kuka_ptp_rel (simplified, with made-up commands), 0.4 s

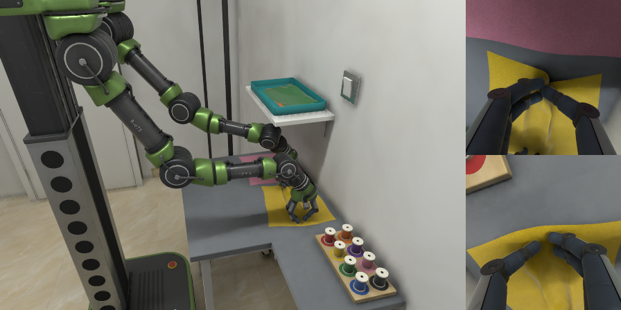R joints 1 21 68 -9 -48 -166, 663 -248 16, 1 0 -100, -98 20 -1, 12, tips 0 -12 143, 12 15 145, -12 20 146. L joints -27 36 45 -24 -47 -142, 673 -48 32, 0 0 -100, 100 0 0, 0, tips 0 5 143, 12 -7 145, -12 -7 145. Torso joints 658. Base. Camera 263 -1042 777, 17 85 -50, 98 -21 -3

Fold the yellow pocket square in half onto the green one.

R: PTP_REL {A1 0.00, A2 0.05, A3 -0.09, A4 0.00, A5 0.03, A6 0.00}
R: GRIP(20.9)
R: SET_middle({middle_x 0.0, middle_y -0.2, middle_z 1.0})
L: PTP_REL {A1 0.01, A2 0.07, A3 -0.14, A4 -0.01, A5 0.06, A6 0.02}
